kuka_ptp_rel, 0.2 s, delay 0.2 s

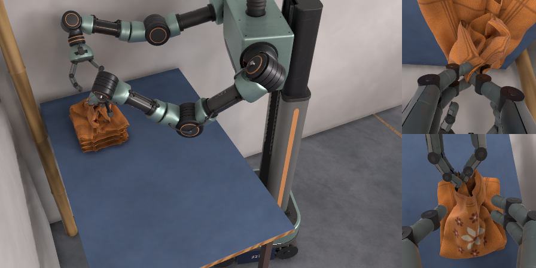R joints 71 -6 38 40 -112 3, 651 -39 211, -18 61 -77, 96 29 0, 59, tips 0 -39 145, 12 38 147, -12 38 147. L joints 42 -10 87 31 -109 -142, 615 28 175, 18 -61 -77, 96 29 0, 0, tips 0 5 145, 12 -3 147, -12 -3 147. Torso joints 647. Base. Camera 437 1337 1201, -11 -72 -68, -99 15 0

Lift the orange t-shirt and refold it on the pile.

R: GRIP(60.0)
L: PTP_REL {A1 -0.85, A2 1.30, A3 0.48, A4 2.03, A5 0.84, A6 -0.06}
L: GRIP(0.1)
